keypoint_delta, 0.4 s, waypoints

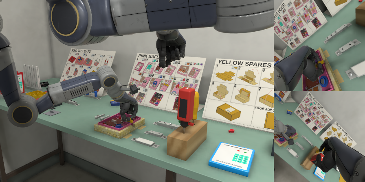R 91 135 757, 0 100 0, 41 0 91, 4, tips 18 33 106, 18 61 108, 6 44 74, -10 40 66, -21 39 59. L -33 389 941, 0 100 0, -57 0 -82, 0, tips 18 -35 106, 19 -56 108, 7 -45 63, -10 -43 56, -22 -42 51. Base. Camera 428, 0 27 96, 100 1 0

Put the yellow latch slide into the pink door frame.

R500500500498500496502500504t500499500i500500500m500500500r500501500l500500500 L500502500502500505497500497t501494498i501507495m500500500r500500500l500500500 B500500500
